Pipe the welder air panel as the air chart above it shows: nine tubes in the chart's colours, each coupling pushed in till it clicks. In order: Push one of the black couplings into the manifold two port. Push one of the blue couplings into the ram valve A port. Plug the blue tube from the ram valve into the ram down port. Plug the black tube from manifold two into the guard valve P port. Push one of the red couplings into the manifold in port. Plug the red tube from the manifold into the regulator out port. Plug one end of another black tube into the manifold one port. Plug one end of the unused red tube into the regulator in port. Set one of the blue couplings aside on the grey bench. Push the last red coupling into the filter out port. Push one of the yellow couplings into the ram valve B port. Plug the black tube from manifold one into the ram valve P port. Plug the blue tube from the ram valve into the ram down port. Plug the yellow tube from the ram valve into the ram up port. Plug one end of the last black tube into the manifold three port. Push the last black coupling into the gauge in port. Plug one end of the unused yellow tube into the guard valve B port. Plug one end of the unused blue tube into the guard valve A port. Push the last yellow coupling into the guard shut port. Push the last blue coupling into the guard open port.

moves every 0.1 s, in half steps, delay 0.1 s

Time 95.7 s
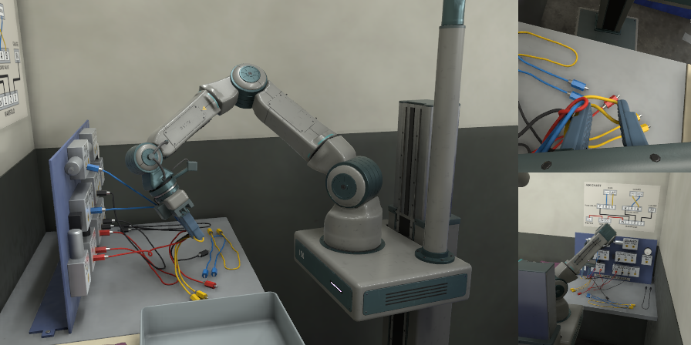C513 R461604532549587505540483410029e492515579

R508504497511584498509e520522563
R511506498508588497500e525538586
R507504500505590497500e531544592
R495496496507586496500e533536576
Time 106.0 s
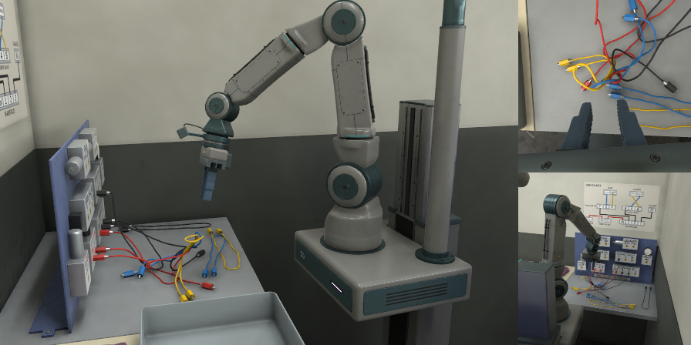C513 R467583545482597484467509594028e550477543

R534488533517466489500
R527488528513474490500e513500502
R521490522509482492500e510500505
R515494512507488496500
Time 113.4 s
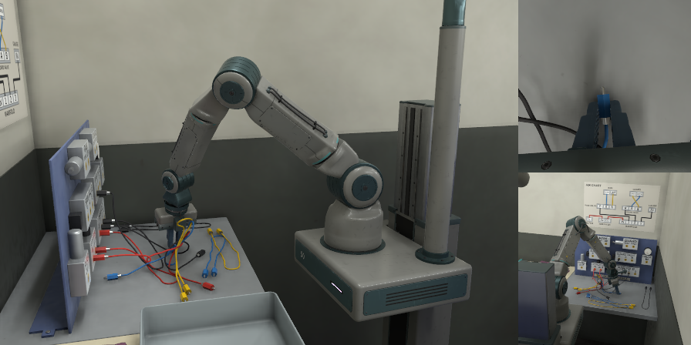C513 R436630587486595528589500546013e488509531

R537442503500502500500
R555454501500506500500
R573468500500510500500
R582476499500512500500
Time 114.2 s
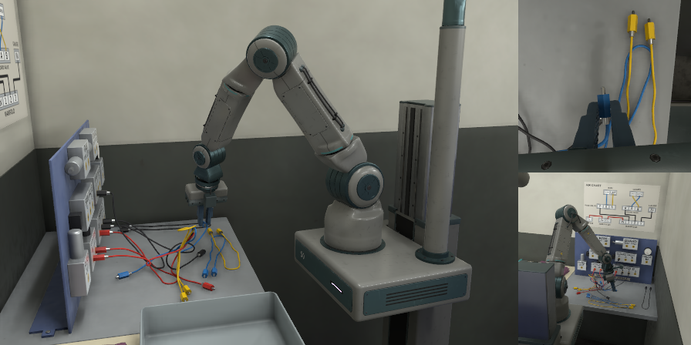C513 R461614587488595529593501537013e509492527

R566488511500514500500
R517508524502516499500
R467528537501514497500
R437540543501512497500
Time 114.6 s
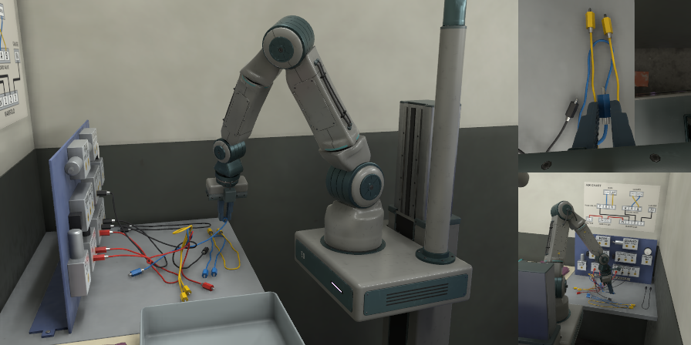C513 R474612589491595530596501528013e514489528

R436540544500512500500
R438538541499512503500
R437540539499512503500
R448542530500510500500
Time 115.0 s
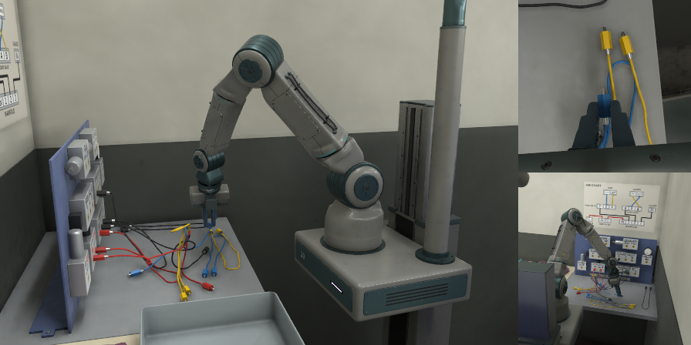C513 R460620598495595531598500519013e498500532

R460542520500506500500
R476540508
R487534501
R494520499
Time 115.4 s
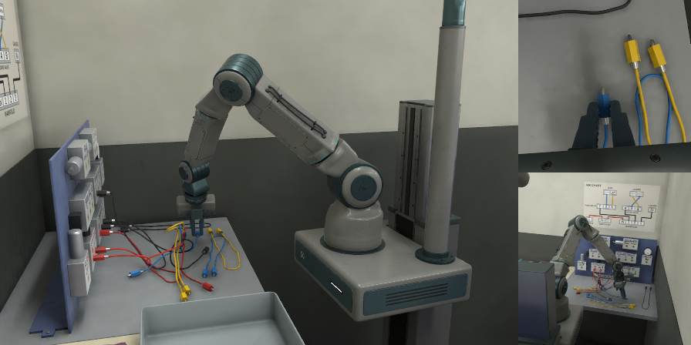C513 R452629603496595531599499513013e487509535

hold
hold
hold
R500500500500500500517
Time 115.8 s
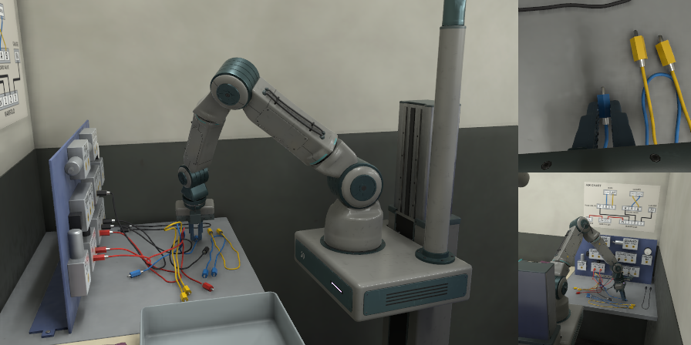C513 R451632603496595531599500514013e486511536

hold
hold
hold
R500496500
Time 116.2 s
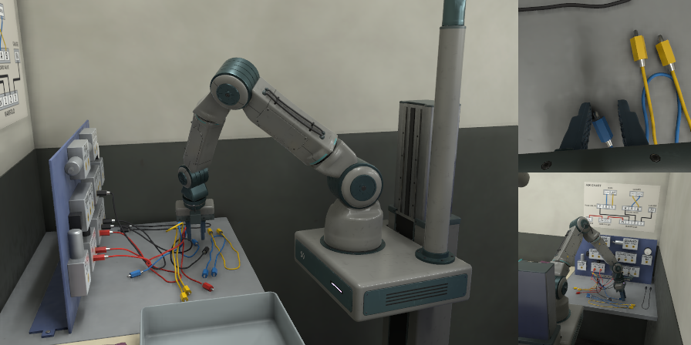C513 R451632603496595531599500514030e486511536

R500478493
R500454486500494500500
R495426480500474500500
R486408478500452500500
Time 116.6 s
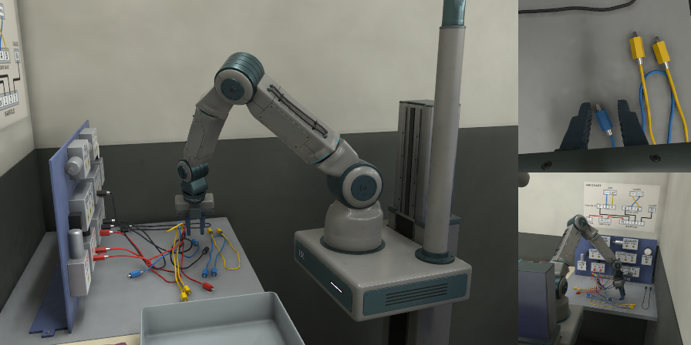C513 R451625601495595531598500518030e489508534

R480402475500436500500
R477408470500426500500
R474428462501422502500
R473448453502422503500
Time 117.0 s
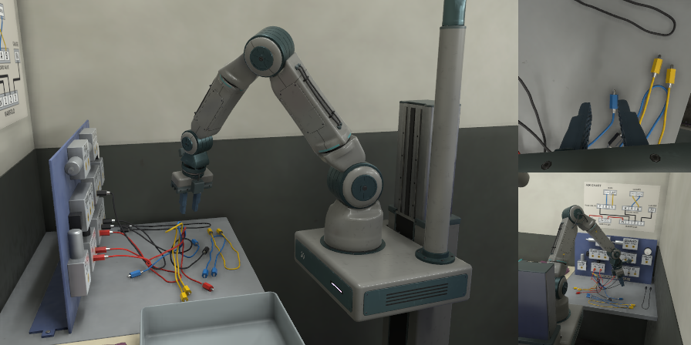C513 R446605595480595525578500562030e506493537

R471470445503422505500
R469484439503422505500
R469494435503422505500
R470498432501422506500
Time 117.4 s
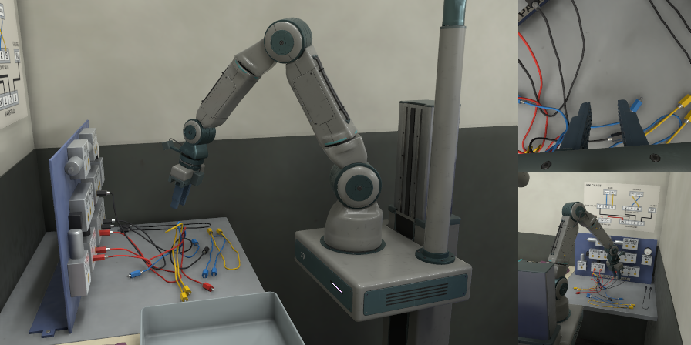C513 R440599583467594511531500595030e517487546

R470500432500422507500
R470500432498420508500e495506541
R469500430495420508500
R470500429495420508500
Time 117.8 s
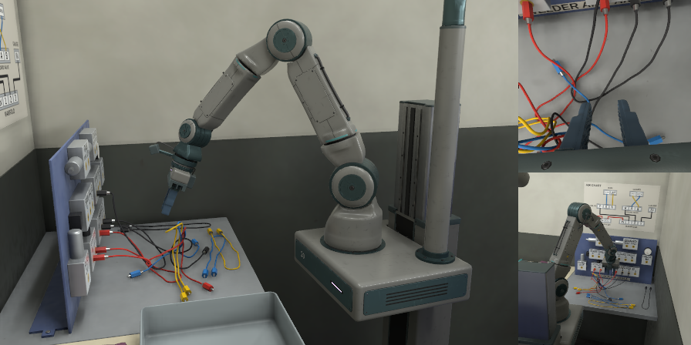C513 R433599568462592490473499596030e519487554

R471506431494422506500
R475514433496422505500
R481536439496430505500
R489554448497440502500
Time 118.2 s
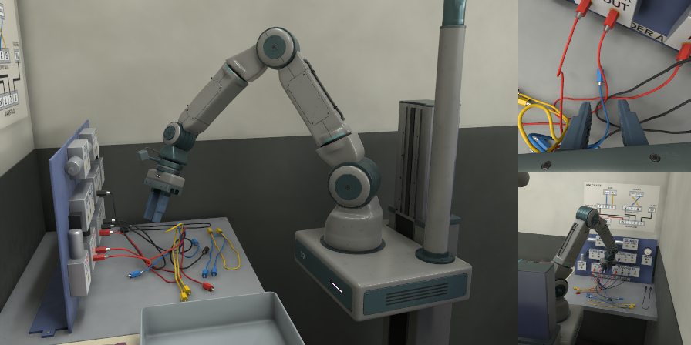C513 R427601554471590467425500566030e512491562

R497558462498454501500
R501550471498468501500
R502530485500484500500
hold
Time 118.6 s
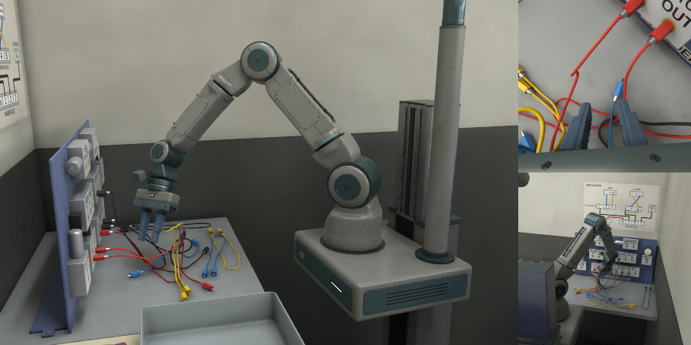C513 R427613546482589458408500540030e502500568

hold
hold
hold
R495522489
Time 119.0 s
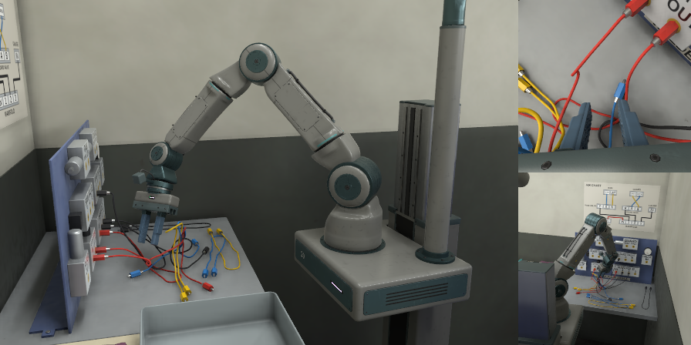C513 R427613546482589459408500540030e501501568

R489544479
R483560476502502499500
R480560482
R472552493
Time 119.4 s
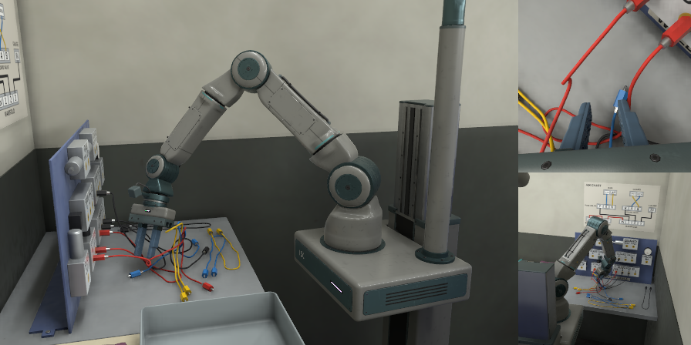C513 R424623542482590459409500541030e496505568

R468542506
R476534508
R490528504
R497516502
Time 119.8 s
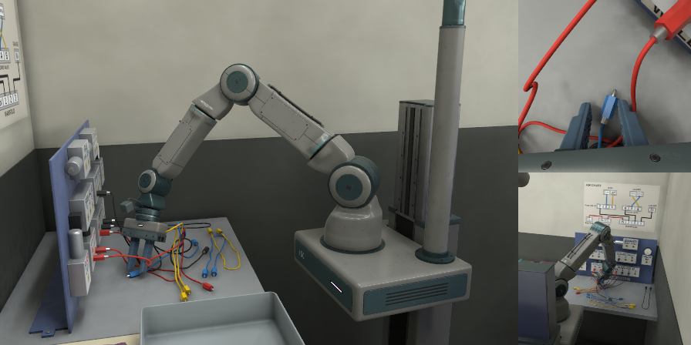C513 R419631542482590459409500540029e489514570

R498506501
hold
hold
R500502500502500499470
hold
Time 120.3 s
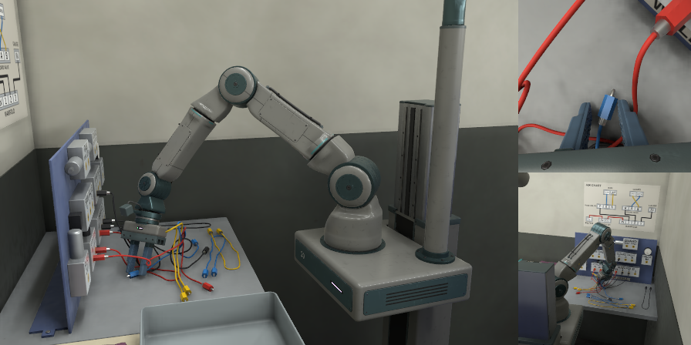C513 R418633543482590460409500541029e488515570

hold
R501500502
R505482509
R509456515
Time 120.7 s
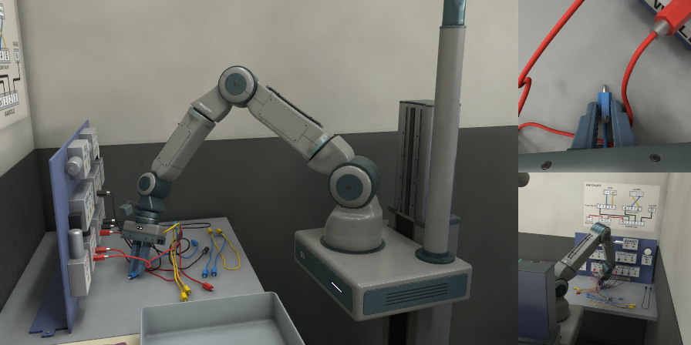C513 R418632543483590460409500541014e487515570

R511428514
R509412506500502500500
R506404499500512500500
R504404491500524500500
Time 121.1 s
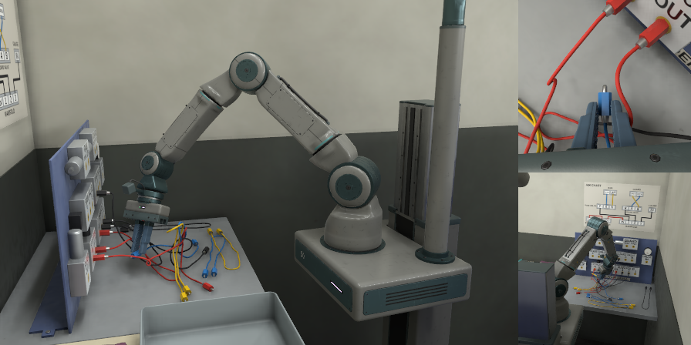C513 R420617545481590461409500542014e495506568

R496410479500542500500
R490416469499558498500
R486424466501568497500
R485430465502570499500
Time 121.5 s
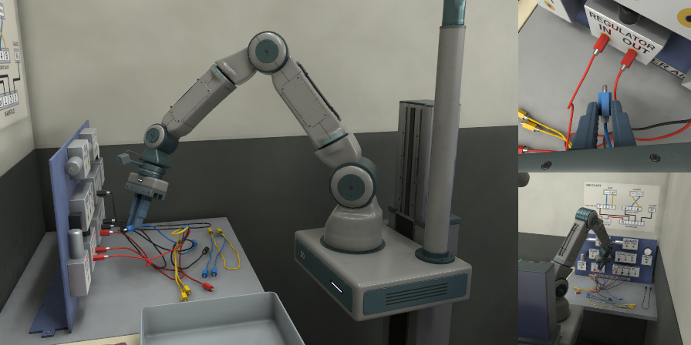C513 R419598540469590469430500571014e506494558

R482434464502570499500
R478440464502566499500
R468464471500546500500
R460492480500526500500
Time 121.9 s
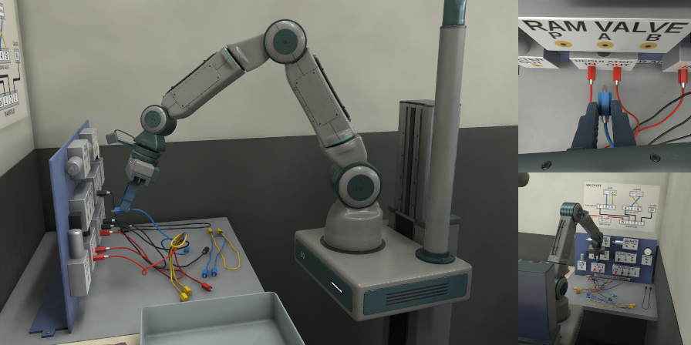C513 R415584533459590488471500596014e515488540

R471506495
R489504497
hold
hold
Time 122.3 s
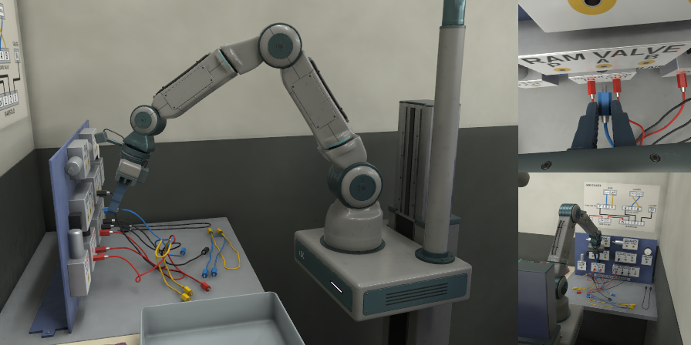C513 R410585531458590491478500598014e511490536

hold
hold
hold
hold
R491500501498494501500
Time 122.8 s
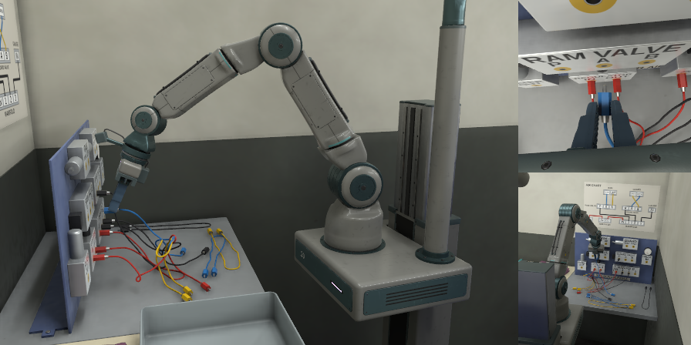C513 R410585531458590491478500597014e512490536

R482498502498488504500
R474498500499490503500
R471498495
R473500491500498500500
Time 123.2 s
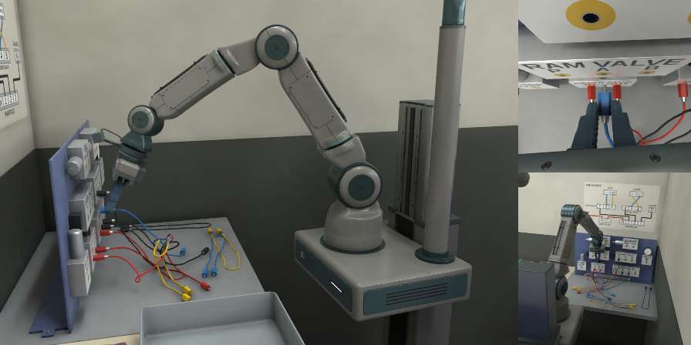C513 R407585532458590488472500596014e509491538

R475502494
R475498494
R470498493
R473500491
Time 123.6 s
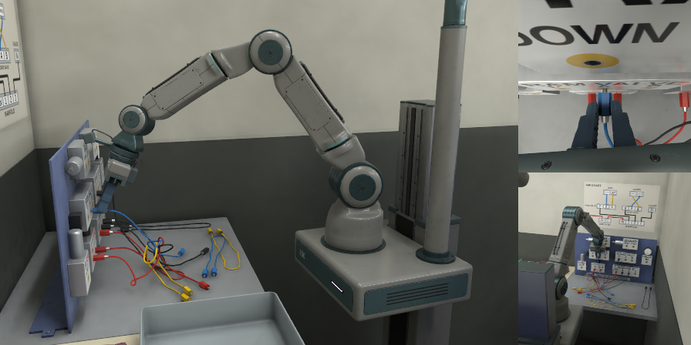C513 R403585531460591488471500596013e505493537

hold
R482500494
R491500496
R495500496
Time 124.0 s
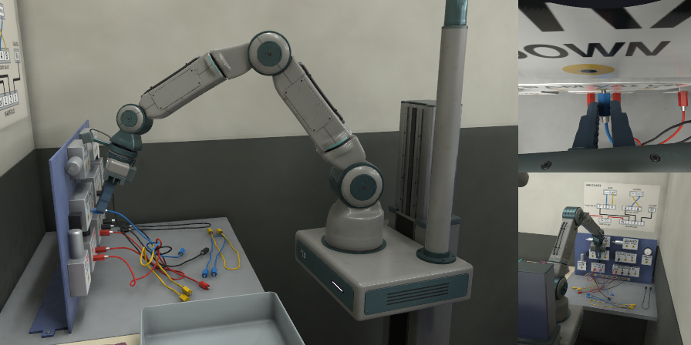C513 R403584531461591488471500596012e505494537

R498500497
R498500497498500504500
hold
hold
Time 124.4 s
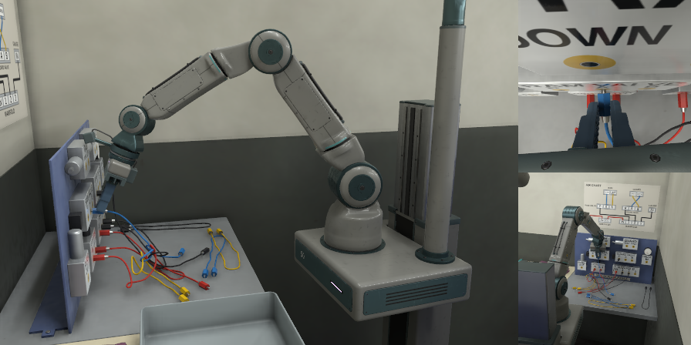C513 R403585531459590488471500596012e506493538

hold
hold
hold
hold
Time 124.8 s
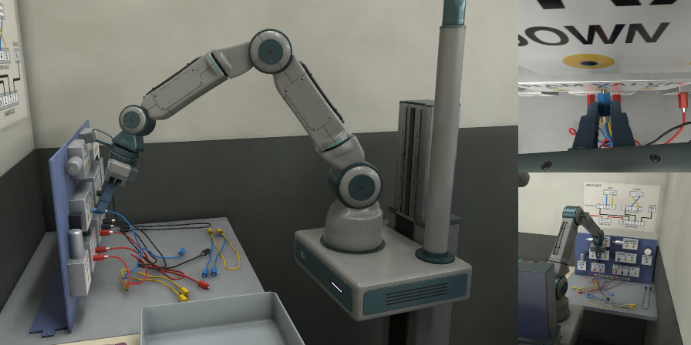C513 R403585531458590488472500596012e506493538

hold
hold
hold
hold
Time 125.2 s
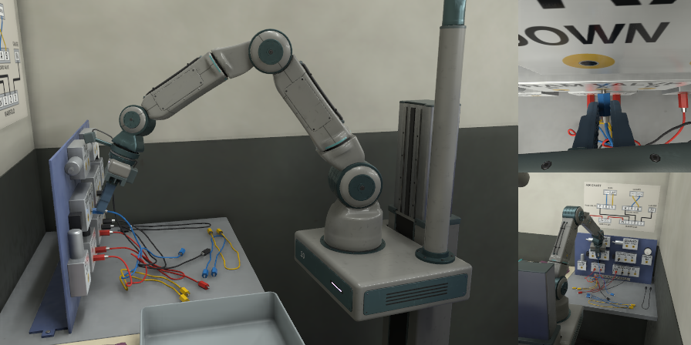C513 R403585531458590488472500596012e506493538

hold
R500498496501502494500
R500498496503504489500
R501498497504506483500
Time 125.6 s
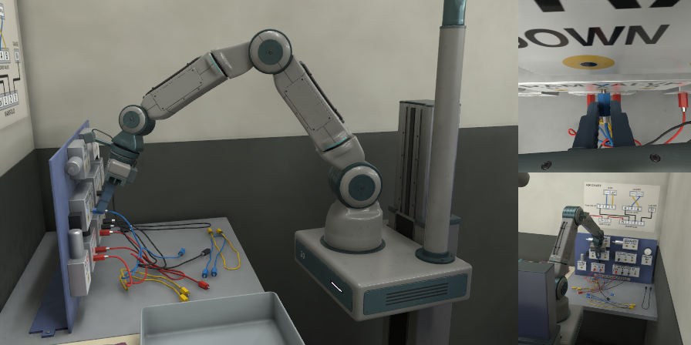C513 R403584531460591488472500596012e506493537

R501498497504506483500
R492500495503504489500
R482502494
R473502491
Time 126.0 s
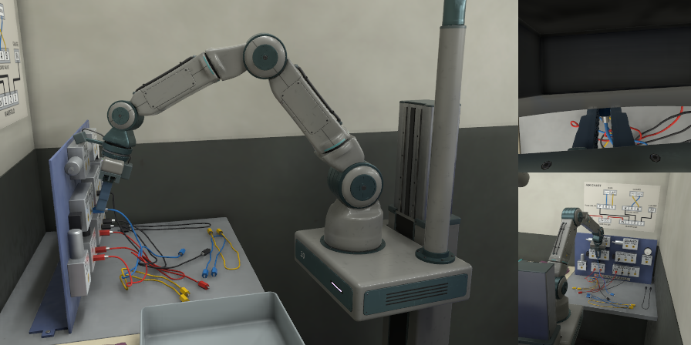C513 R404584531470595493476500597012e502496534

R466502490
hold
R477502493
R486502497
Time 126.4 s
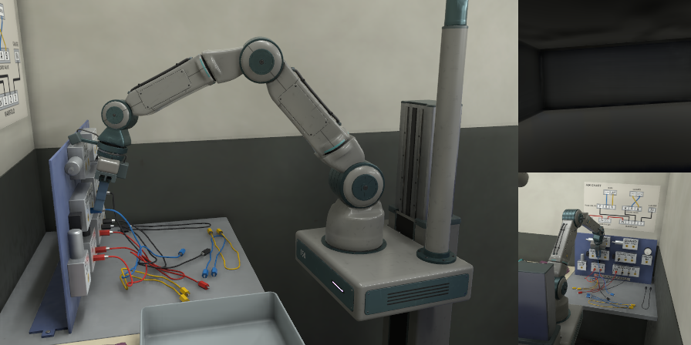C513 R402584530472596493477500597012e500498533

R497502499
R502502499
R504502500
hold
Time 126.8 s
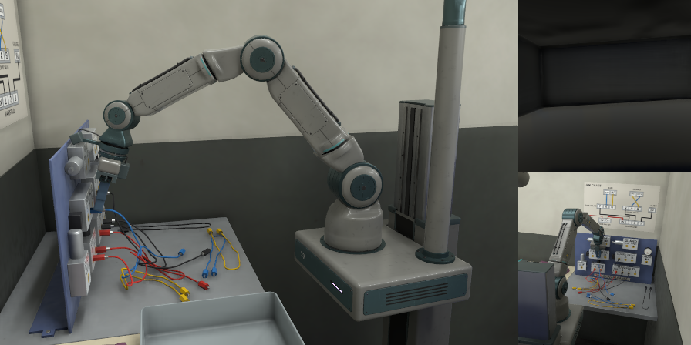C513 R402584530470595493476500597012e501496534

R504500500
hold
hold
R504500500499500498516
hold
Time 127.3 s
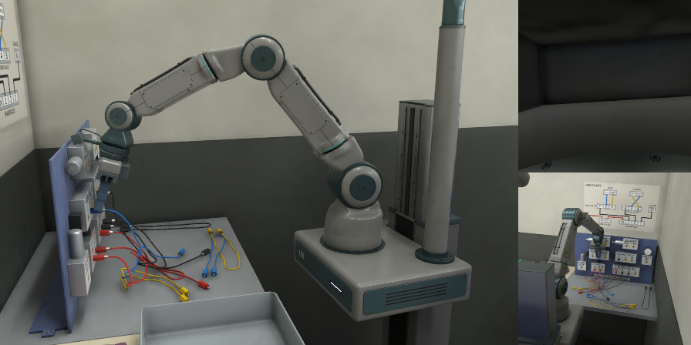C513 R402584530469595493476500597012e502496534

hold
hold
R504486502
R511462503
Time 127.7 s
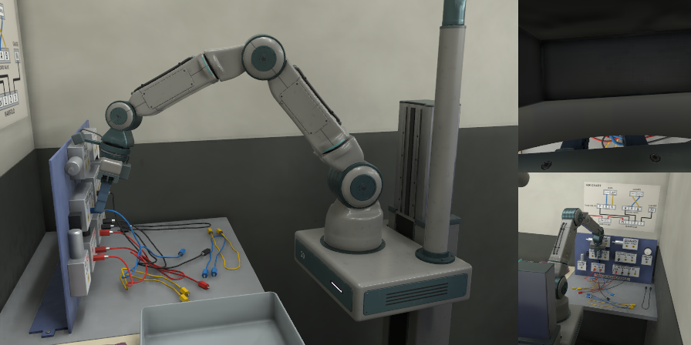C513 R403584530469595492476500597028e502496534

R524434504500498500500
R535414507500494500500
R551432511499478503500
R568476512499454506500
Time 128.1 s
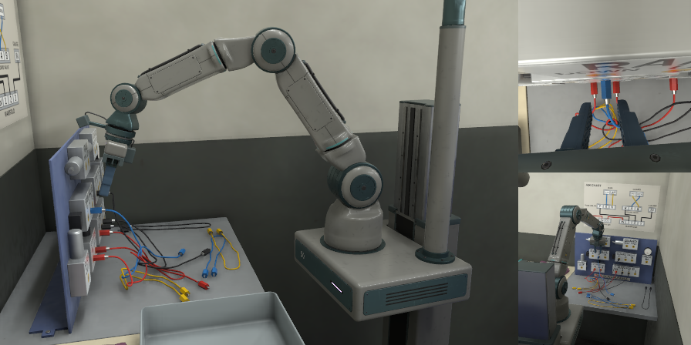C513 R407572531470595492475500597028e509491535

R578524508497436507500
R574554506495428508500
R569570505494428506500
R569576505494428506500e495504529
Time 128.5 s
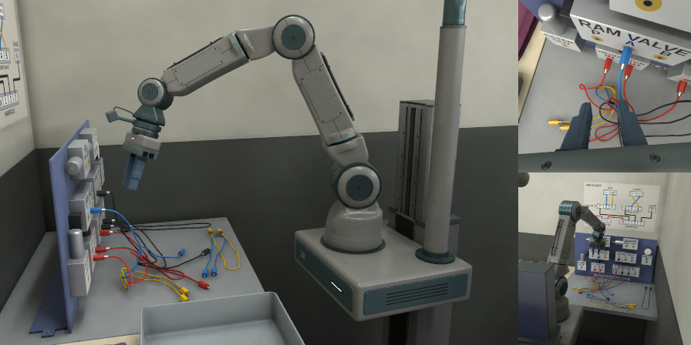C513 R423574533472593477437500578028e520485543

R569576505493428504500
R569576505493428504500
R570576506492428503500
R571574505494426501500
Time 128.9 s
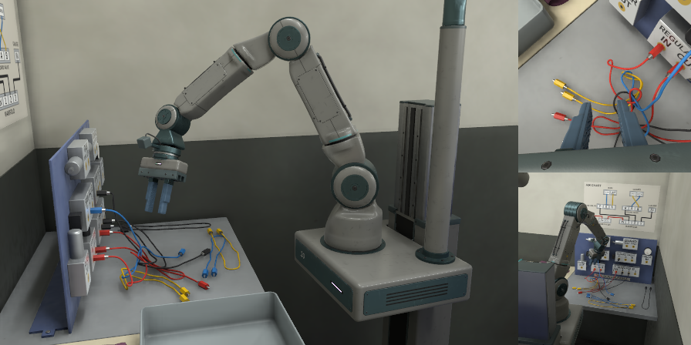C513 R437590534485591461407500536028e518487550

R570574504493426500500
R569574505493428500500
R563568506493436500500
R551556503494446499500
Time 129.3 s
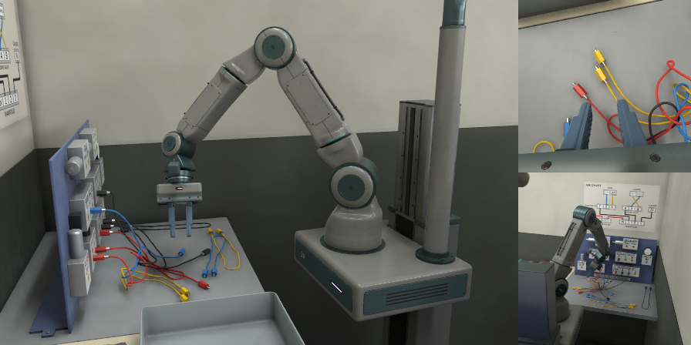C513 R453606534509588454402500482028e509492558

R536538501496464498500
R515516502499484498500
R504502502
hold
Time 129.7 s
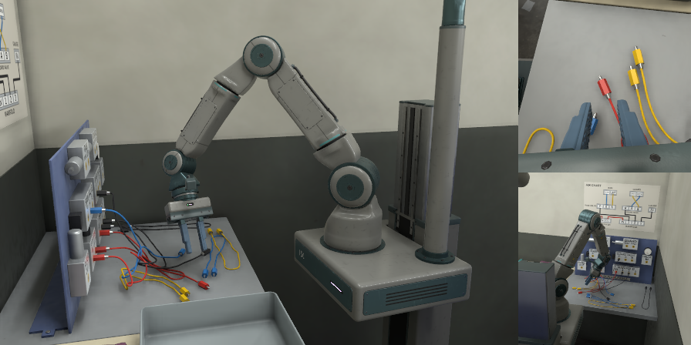C513 R460615535522587455410500456028e504497561

hold
R505516490500500500505
R511536479
R515552472
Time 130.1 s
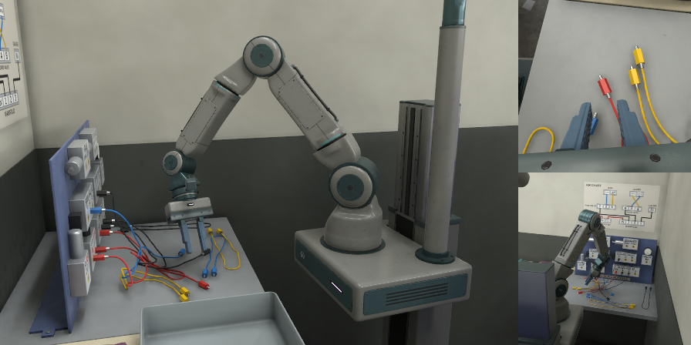C513 R461616534522587455410500456031e503497561

R516558469501500502500
R515554472
R511546479
R507536489
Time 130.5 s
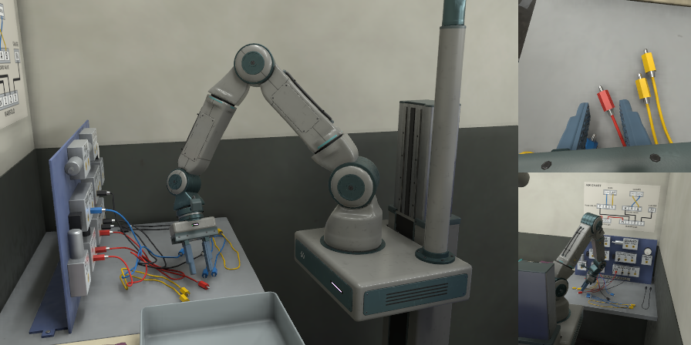C513 R464627528522587456410500456033e497502561

R503526493
R501514497
R500504500
hold
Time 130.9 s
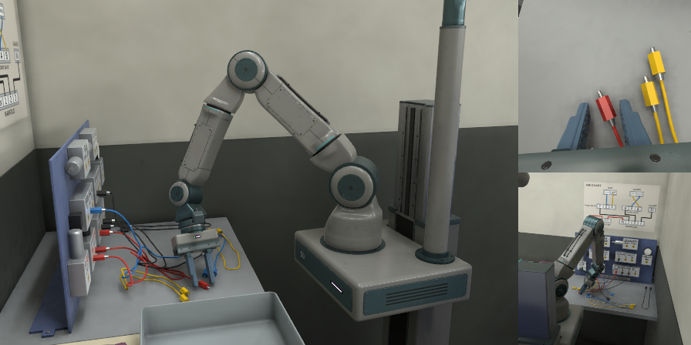C513 R465633526522587456410500456033e493505562

hold
R500500500502500499467
hold
R500500500500500500500
R500500500
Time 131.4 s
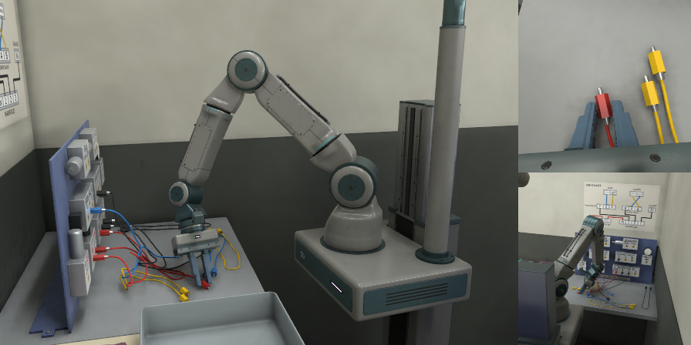C513 R465633526522587456410500456014e493505561

hold
hold
R500496500
R498476501
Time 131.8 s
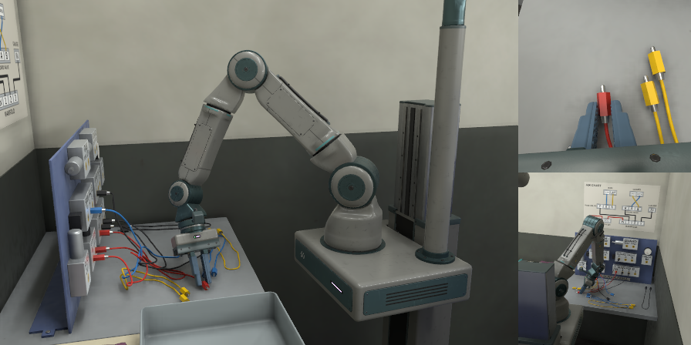C513 R465633526522587456410500456014e494505561

R498450501
R496422500500506500500e550452478
R486408497500514500500
R468420482500538500500
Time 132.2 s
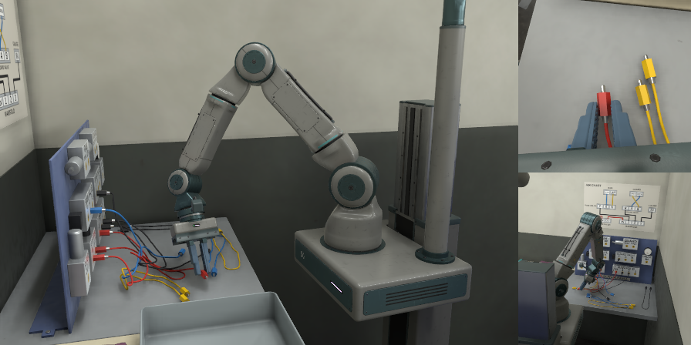C513 R464623527521587456410500457014e500499559

R451444467499560498500
R441472459497574499500
R438490456498578501500
R438498456500578500500
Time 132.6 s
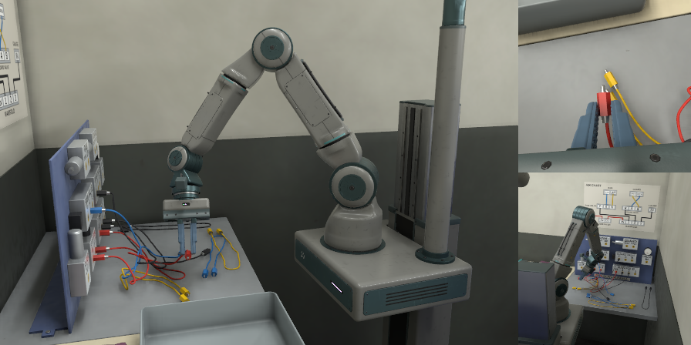C513 R455610521503587451400500495014e509492554

R438500456500580500500
R440500457500580500500
R441500459500578500500
R441500459501576502500
